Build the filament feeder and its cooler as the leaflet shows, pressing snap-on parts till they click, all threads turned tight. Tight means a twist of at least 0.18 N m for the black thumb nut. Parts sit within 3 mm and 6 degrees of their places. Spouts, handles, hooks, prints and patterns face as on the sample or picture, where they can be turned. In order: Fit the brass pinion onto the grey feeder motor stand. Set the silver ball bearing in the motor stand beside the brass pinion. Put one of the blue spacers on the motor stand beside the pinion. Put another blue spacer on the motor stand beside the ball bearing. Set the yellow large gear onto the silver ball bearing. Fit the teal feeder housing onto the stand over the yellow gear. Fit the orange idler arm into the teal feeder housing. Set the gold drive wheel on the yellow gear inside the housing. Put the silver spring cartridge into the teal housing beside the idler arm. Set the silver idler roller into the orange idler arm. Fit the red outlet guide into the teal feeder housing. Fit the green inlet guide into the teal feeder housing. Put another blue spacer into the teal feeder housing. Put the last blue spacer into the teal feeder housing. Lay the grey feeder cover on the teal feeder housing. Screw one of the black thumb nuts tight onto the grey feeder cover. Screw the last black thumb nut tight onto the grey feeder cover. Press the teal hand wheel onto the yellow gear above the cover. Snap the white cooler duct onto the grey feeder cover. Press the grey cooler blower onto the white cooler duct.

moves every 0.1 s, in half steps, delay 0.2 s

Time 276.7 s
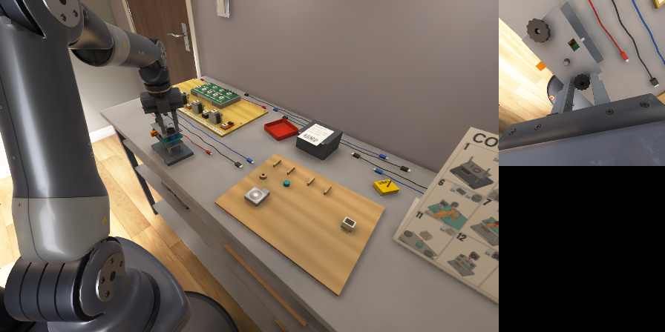C543 R439603402500600500590500544030e437507325

R502498498502392500500
R502498498500392500500
R500498498500392500500
R500500498500392500500
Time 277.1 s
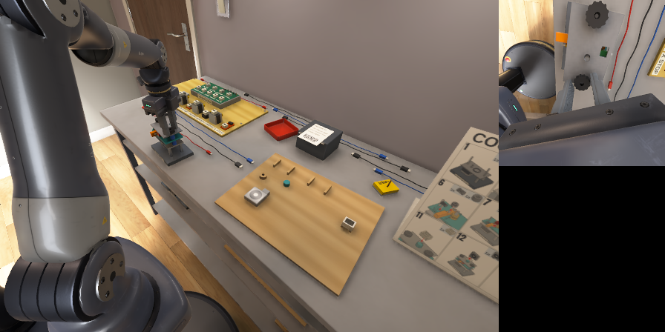C543 R439603402499600500529500596030e437507325

R500498498502392498500
R500498498502392500500
R501498496500392500500
R502500498500398500500
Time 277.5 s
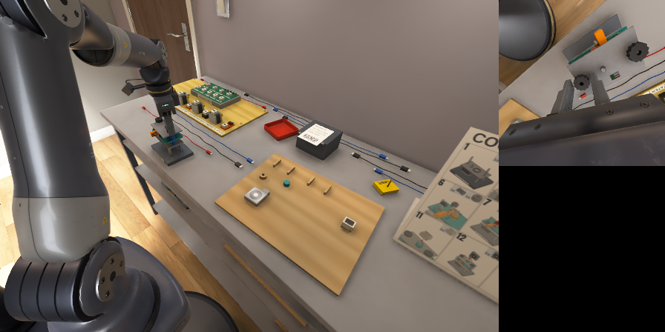C543 R439603402500600500449500586030e437507325

R500498498502436500500
R500498498502478500500
R500498498500496500500
R502500498500500500469
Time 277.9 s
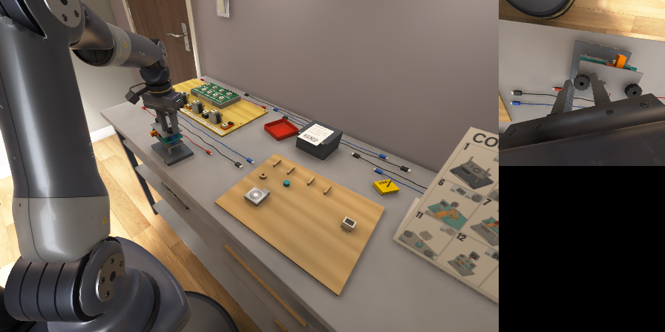C543 R439603402499600500406499535030e437507325

hold
hold
R500498498
hold
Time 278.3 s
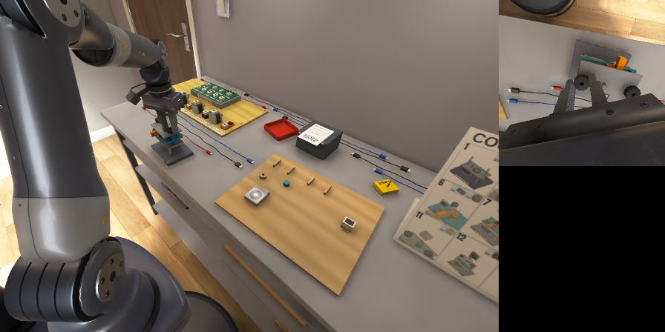C543 R439603402499600500406499533025e437507325

hold
R500498498500546500500
R500498498500592500500
R500498498500608500500
R500498498500608500500
